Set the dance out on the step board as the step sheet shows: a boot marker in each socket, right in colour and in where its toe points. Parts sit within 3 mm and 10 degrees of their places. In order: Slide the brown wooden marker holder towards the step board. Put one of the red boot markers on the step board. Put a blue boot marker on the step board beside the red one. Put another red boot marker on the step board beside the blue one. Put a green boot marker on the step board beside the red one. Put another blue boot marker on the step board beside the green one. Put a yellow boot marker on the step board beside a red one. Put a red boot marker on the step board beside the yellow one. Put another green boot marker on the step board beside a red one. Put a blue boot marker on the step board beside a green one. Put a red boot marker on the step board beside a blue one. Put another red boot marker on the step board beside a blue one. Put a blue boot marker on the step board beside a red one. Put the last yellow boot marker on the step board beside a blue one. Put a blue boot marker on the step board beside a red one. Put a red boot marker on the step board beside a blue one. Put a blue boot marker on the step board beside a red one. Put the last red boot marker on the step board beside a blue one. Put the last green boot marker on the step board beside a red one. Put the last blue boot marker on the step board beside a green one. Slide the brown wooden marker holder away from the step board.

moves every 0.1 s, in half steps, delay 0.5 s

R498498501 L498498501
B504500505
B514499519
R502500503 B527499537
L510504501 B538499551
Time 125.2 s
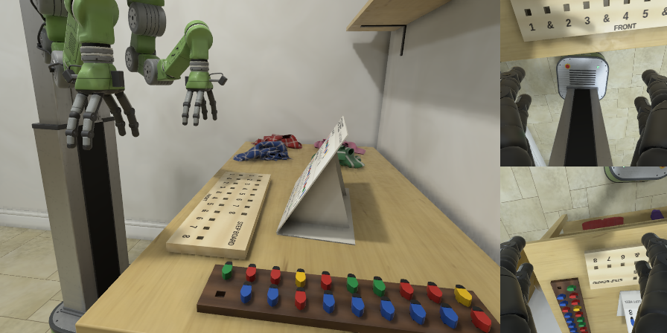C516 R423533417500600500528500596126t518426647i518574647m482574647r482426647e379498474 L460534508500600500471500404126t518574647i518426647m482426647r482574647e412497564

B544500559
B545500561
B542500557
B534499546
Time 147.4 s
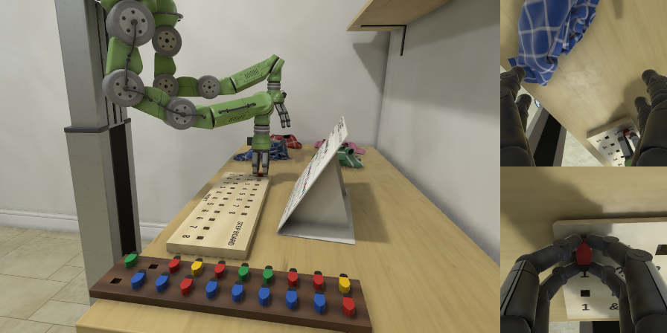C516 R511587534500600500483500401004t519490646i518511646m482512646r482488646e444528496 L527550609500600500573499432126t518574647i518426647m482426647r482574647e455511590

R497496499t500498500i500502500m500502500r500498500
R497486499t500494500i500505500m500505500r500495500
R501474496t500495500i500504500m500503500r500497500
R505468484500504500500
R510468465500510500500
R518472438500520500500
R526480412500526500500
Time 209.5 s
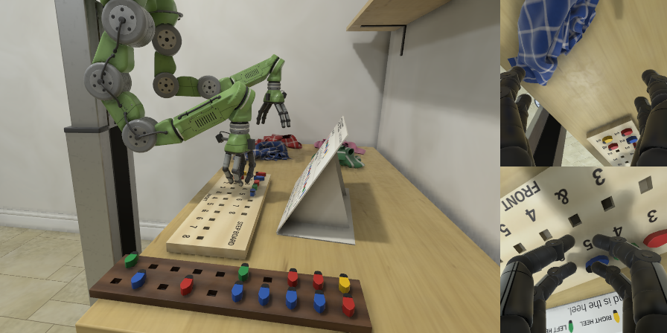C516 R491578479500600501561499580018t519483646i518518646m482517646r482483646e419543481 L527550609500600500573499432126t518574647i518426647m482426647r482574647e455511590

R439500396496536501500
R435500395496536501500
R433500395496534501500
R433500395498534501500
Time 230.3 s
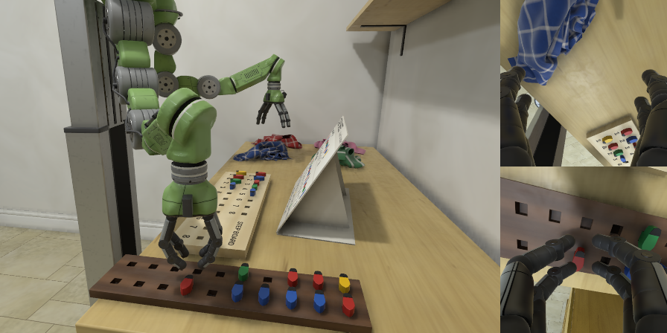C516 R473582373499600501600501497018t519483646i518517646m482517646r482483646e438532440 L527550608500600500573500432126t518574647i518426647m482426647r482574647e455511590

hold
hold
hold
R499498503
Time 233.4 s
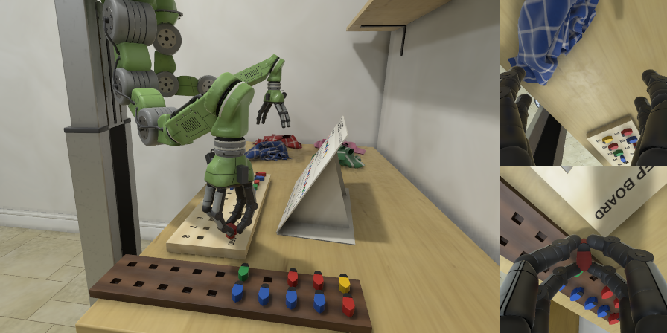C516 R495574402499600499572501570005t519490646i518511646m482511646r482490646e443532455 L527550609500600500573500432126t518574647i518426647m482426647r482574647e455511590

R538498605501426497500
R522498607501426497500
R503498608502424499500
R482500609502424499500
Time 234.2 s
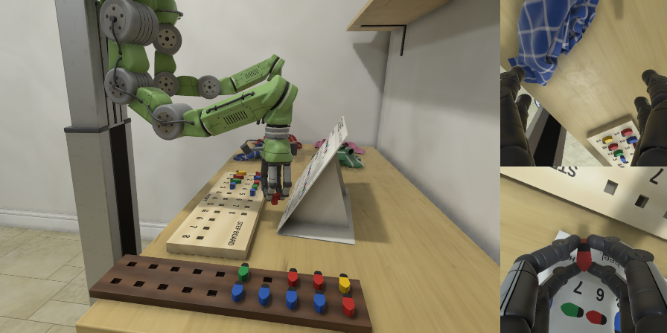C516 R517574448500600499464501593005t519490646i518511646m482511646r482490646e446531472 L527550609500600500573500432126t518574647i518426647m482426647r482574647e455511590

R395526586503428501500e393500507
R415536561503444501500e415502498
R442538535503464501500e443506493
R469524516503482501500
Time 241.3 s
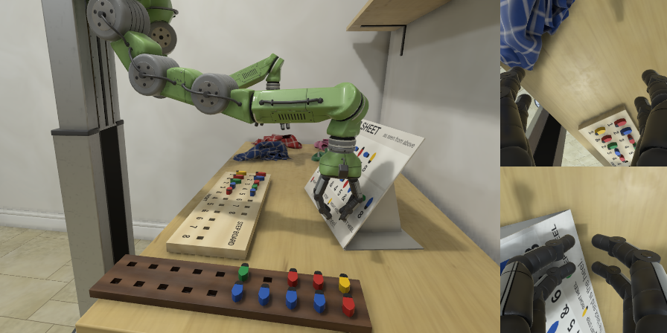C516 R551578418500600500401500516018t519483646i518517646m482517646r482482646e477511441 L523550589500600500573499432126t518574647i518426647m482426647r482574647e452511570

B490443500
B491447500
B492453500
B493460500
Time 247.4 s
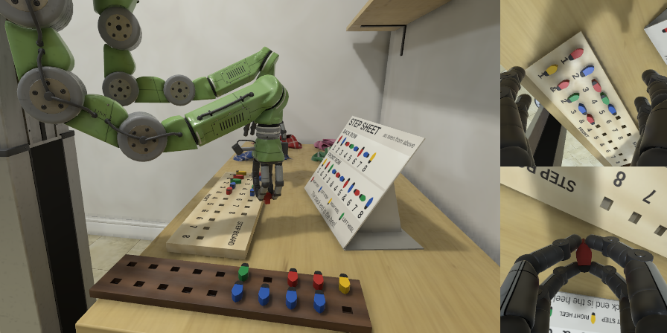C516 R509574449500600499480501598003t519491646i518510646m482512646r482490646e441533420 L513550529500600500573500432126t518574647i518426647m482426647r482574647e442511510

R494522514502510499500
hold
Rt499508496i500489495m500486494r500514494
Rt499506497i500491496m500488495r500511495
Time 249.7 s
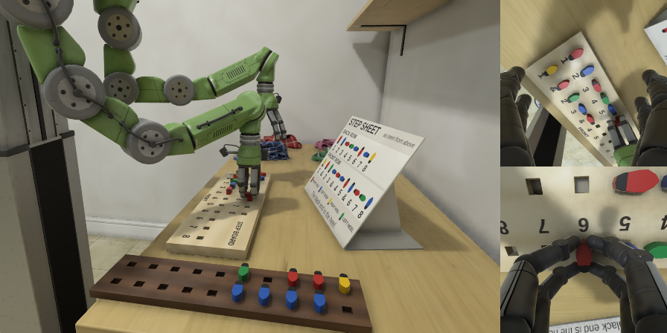C516 R500585472500600500517500599004t519490646i518510646m482512646r482489646e439537427 L513550529500600500573499432126t518574647i518426647m482426647r482574647e442511510

Ri500486494
hold
Rt500505498i500492497m500491497r500509497
R497498499t500501500i500499500m500499500r500501500
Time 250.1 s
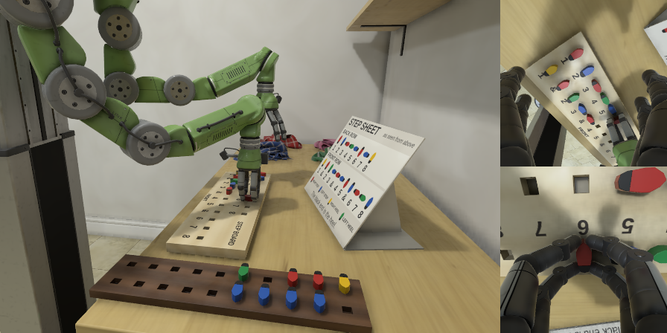C516 R500587472500600500517500599003t519491646i518510646m482512646r482489646e439538427 L513550529500600500573499432126t518574647i518426647m482426647r482574647e442511510

Rt500499500i500501500m500501500r500499500
R497498497t500499500i500502500m500501500r500499500
Rt500498499i500502499m500502499r500498499
Rt500497500i500502500m500502500r500498500
R499492498t500497500i500503500m500503500r500496500
R499480498r500497500
R500472494500502500500t500498500i500502500m500501500
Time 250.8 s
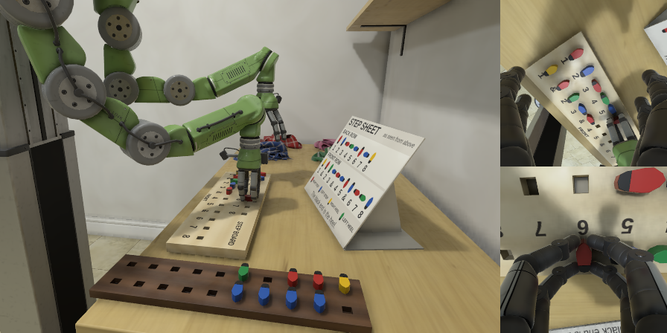C516 R500587472500600500517500599007t519489646i518512646m482514647r482488647e439538427 L513550530500600500573499432126t518574647i518426647m482426647r482574647e442511510

R503468482500510500500t500498500i500502500r500499500
R508468464500520500500t500498500r500499500
R514476439500532500500
R520486416501540502500
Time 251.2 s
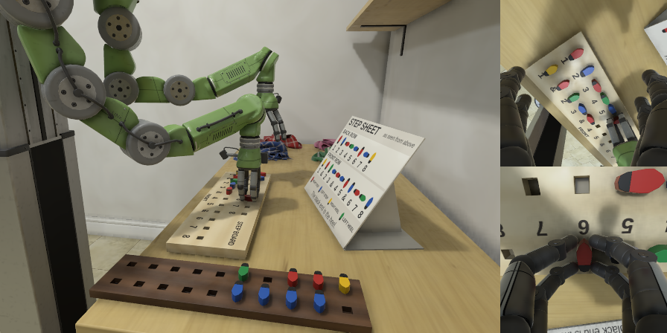C516 R500585472500600500517500599013t519486646i518515646m482517646r482484646e439537427 L513550530500600500573499432126t518574647i518426647m482426647r482574647e442511510

R525492400500542500500
R528498390500540500500
R529500386498542501500
R529498386498542501500
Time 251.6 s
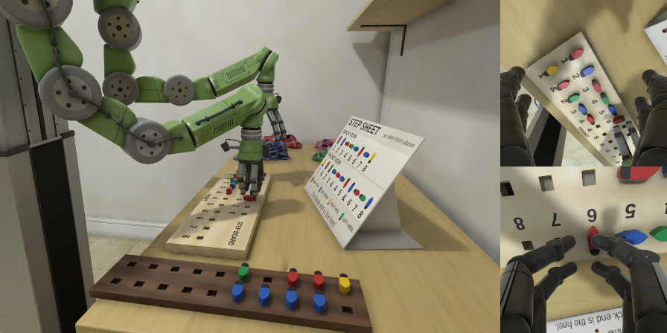C516 R502580466500600500528500596016t519484646i518516646m482517646r482483646e439537426 L513550530500600500573499432126t518574647i518426647m482426647r482574647e442511510

R529498386498542501500
R527500387498542501500
R529500386497542499500
R530498388499540498500
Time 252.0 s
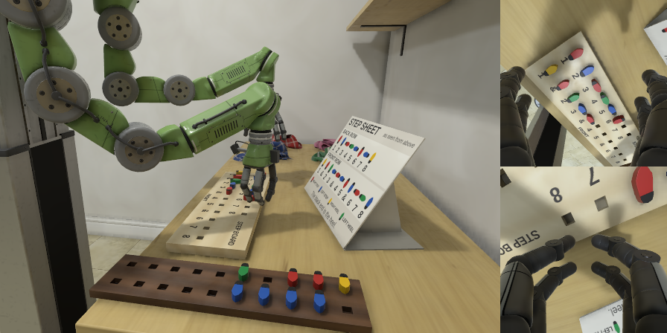C516 R508578441500600501560500580017t519484646i518517646m482517646r482483646e439538415 L513550529500600500573499432126t518574647i518426647m482426647r482574647e442511510

R527498387500540500500
R527498387498542501500
R527498387497542499500
R528498388497540499500
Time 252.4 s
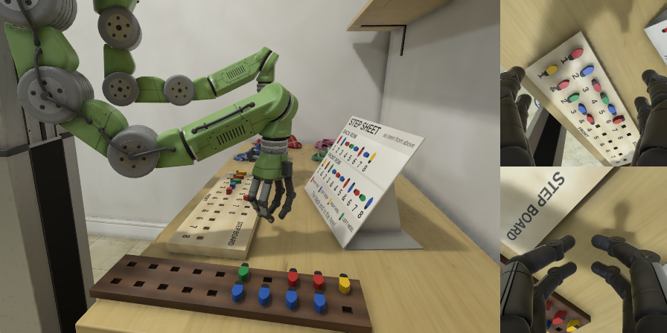C516 R515578416500600500582500557017t519484646i518517646m482517646r482483646e442539406 L513550529500600500573499432126t518574647i518426647m482426647r482574647e442511510

R530498388497542499500
R528504395499542498500
R524518409499542498500
R518526429497536499500
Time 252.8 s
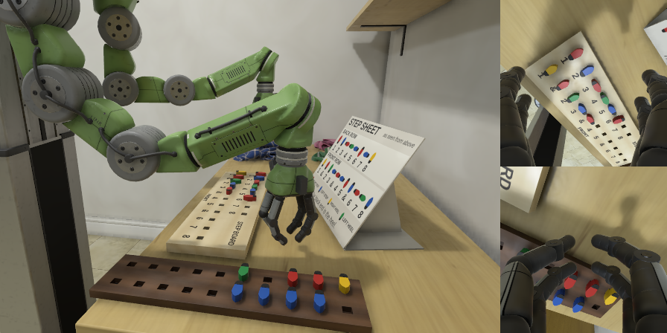C516 R521579391500600501596500528017t519484646i518517646m482517646r482483646e447537397 L513550529500600500573499432126t518574647i518426647m482426647r482574647e442511510

R510526453497526499500m500501500
R505520475499516498500
hold
R498500501
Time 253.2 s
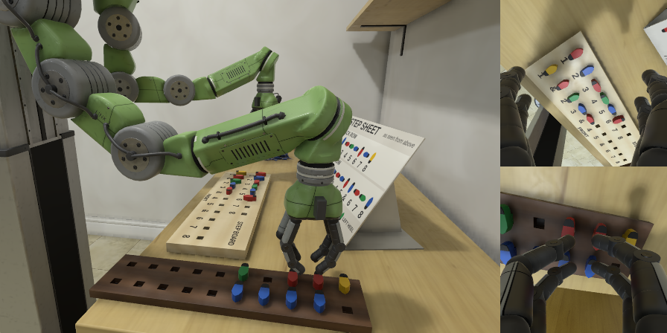C516 R527581367500600501600501496017t519484646i518517646m482517646r482483646e454533387 L513550529501600500573499432126t518574647i518426647m482426647r482574647e442511510

hold
hold
hold
hold
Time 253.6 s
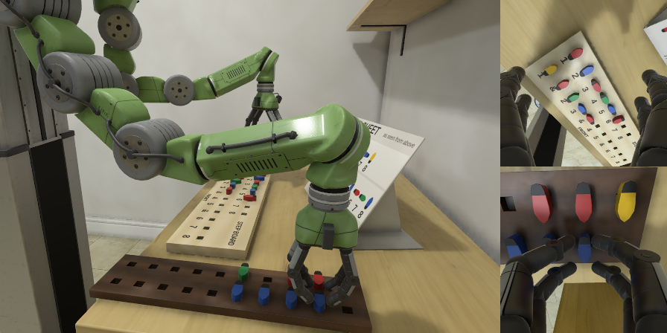C516 R529585360500600501599500483017t519484646i518517646m482518646r482483646e456532384 L513550529500600500573500432126t518574647i518426647m482426647r482574647e442511510

R499498503
R497498503
hold
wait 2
R501510497t500503500i500496500m500495500r500504500
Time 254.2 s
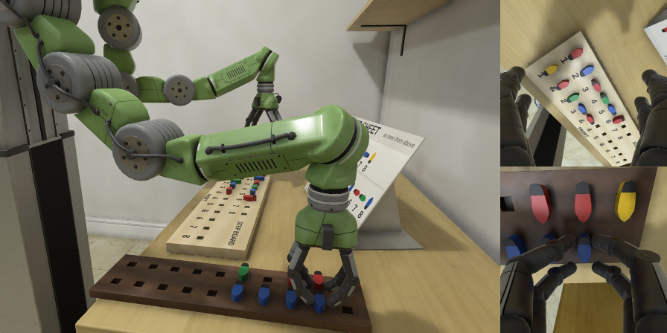C516 R529585360500600500599500483017t519484646i518517646m482518646r482483646e456532384 L513550529500600500573500432126t518574647i518426647m482426647r482574647e442511510

R501522497
R499518498t500503500r500505500
R500506500t500503500i500496500m500495500r500505500
R498500501t500503500m500495500r500505500
Rt500499500i500496500m500495500r500499500
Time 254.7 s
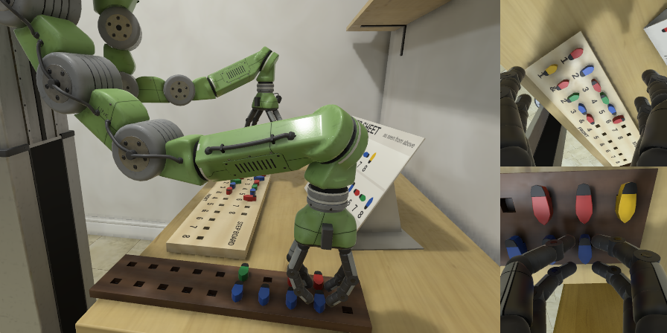C516 R529585361500600500599500483017t519484646i518517646m482518646r482483646e456532384 L513550529500600500573500432126t518574647i518426647m482426647r482574647e442511510

Rt500502499i500496498m500496498r500505498
R498498501t500506497i500490496m500490495r500511495
R498486501t500511496i500486494m500486493r500518492
R498470501t500511496i500486494m500486493
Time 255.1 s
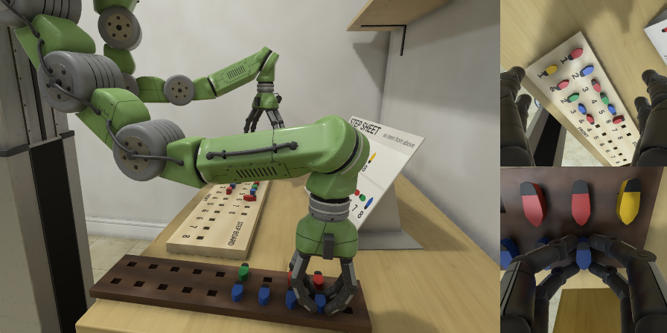C516 R530589360500600500599500483009t519487646i518513646m482512647r482488647e456532384 L513550529500600500573500432126t518574647i518426647m482426647r482574647e442511510

R498456501
R497448503500498500500
R493452513498484501500
R489464526500466500500
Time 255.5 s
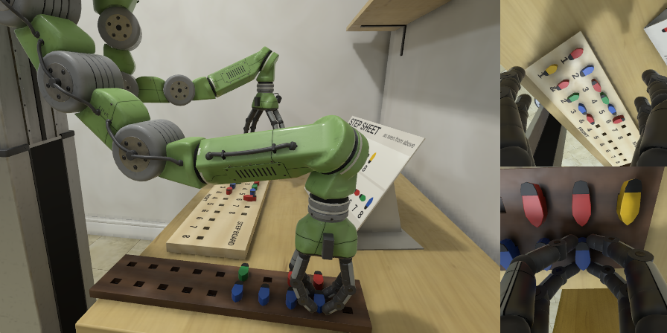C516 R530589360500600500599500483007t519488646i518511646m482510646r482489646e456532384 L513550529500600500573500432126t518574647i518426647m482426647r482574647e442511510

R483476552501440502500
R477484572501418502500
R469492594501408502500
R463496608500406500500
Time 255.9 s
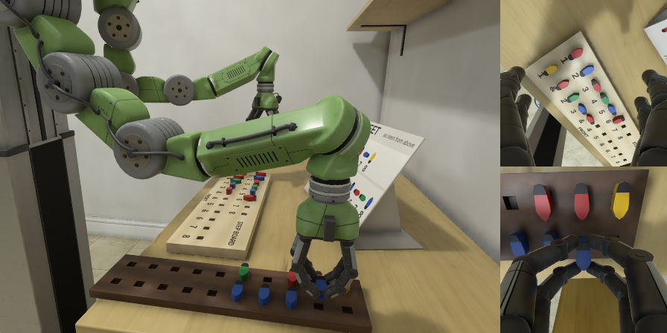C516 R529579361501600500599499485006t519489646i518510646m482510646r482490646e456531384 L513550529500600500573500432126t518574647i518426647m482426647r482574647e442511510

R461500615500406500500
R461500617501406502500
R463500616501406502500
R463500615501406502500
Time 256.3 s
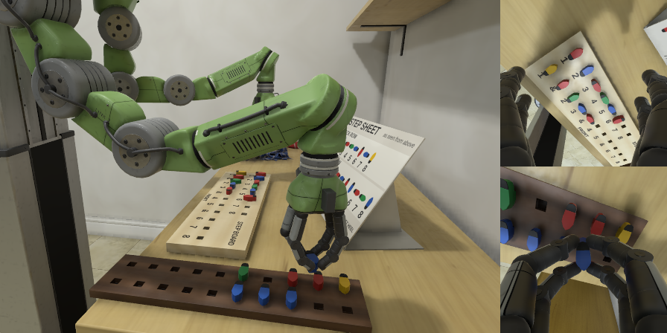C516 R526574373500600500594500535006t519489646i518510646m482510646r482490646e452533391 L513550529500600500573500432126t518574647i518426647m482426647r482574647e442511510

R461500615501406502500
R461500615501406502500
R462500613503408501500
R462500613503408501500
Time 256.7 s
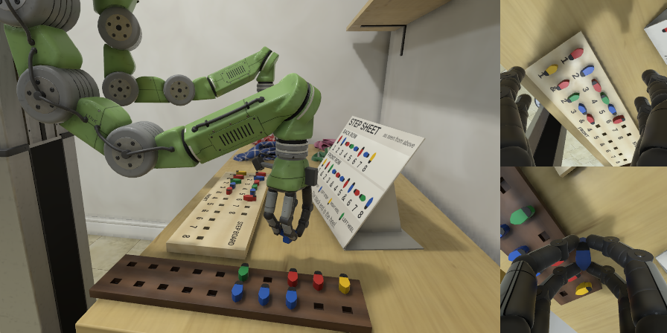C516 R519574396501600500555500583006t519489646i518510646m482510646r482490646e445535399 L513550529500600500573500432126t518574647i518426647m482426647r482574647e442511510

R462500613501406502500
R462500611503406501500
R466512599502408499500
R473524582502412499500
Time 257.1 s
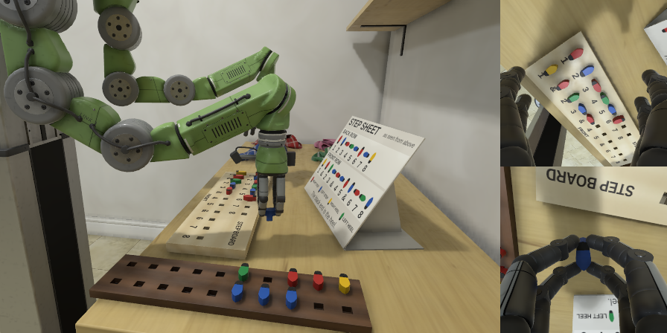C516 R510574424500600499478501598006t519489646i518510646m482510646r482490646e437535410 L513550529500600500573500432126t518574647i518426647m482426647r482574647e442511510

R480534557503430501500
R487536533502454499500
R494522514502478499500
R496506501502494499500
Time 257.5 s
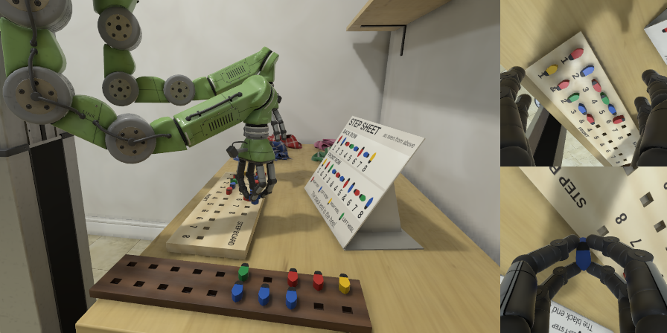C516 R502575449500600499419500559006t519489646i518510646m482510646r482490646e435533418 L513550529500600500573500432126t518574647i518426647m482426647r482574647e442511510

hold
hold
hold
hold
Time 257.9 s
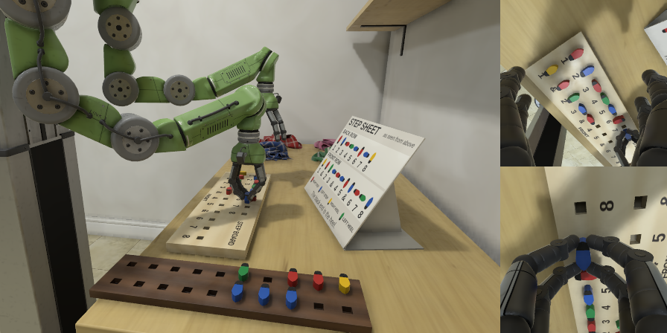C516 R499582461500600499401500517006t519489646i518510646m482510646r482490646e435534421 L513550530500600500573499432126t518574647i518426647m482426647r482574647e442511510

R499500496
hold
hold
hold
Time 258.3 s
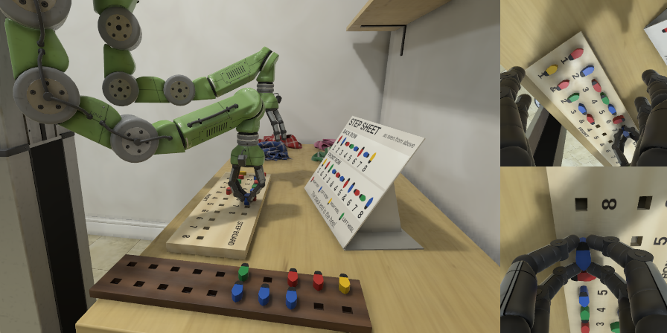C516 R499582461500600500401500516006t519489646i518510646m482510646r482490646e434534420 L513550529500600500573499432126t518574647i518426647m482426647r482574647e442511510

R499500496
R498502494
R498504494
R499506496
R499508498
R500510500
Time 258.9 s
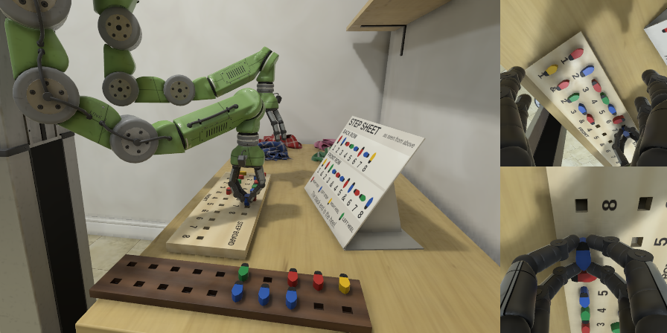C516 R499583460500600500401500516006t519489646i518510646m482510646r482490646e434535420 L513550529500600500573499432126t518574647i518426647m482426647r482574647e442511510

R497510499
R497510499
R497510499
R497508499
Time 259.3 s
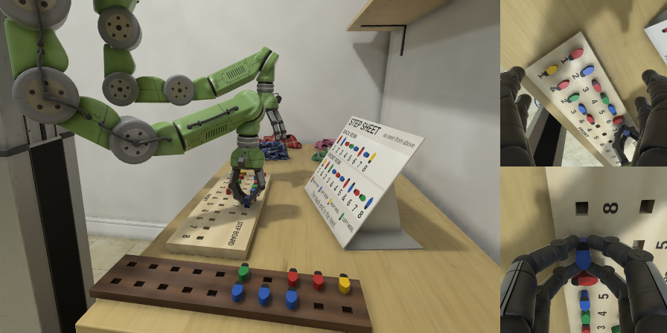C516 R499584460500600500401500516006t519489646i518510646m482510646r482490646e434535420 L513550529500600500573499432126t518574647i518426647m482426647r482574647e442511510

hold
hold
Rt500506497i500492496m500493497r500509496
R499500498t500501500i500499500m500499500r500501500
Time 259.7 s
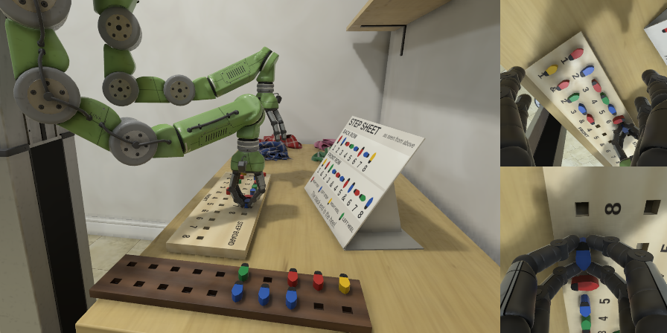C516 R499587460500600500401500516006t519489646i518510646m482510646r482490646e434536420 L513550529500600500573499432126t518574647i518426647m482426647r482574647e442511510

Rt500499500i500501500m500501500r500499500
Rt500498500i500501500m500501500r500498500
Rt500498500i500501500m500501500r500498500e497486497
R497498497t500497500i500502500m500502500r500497500e499486498
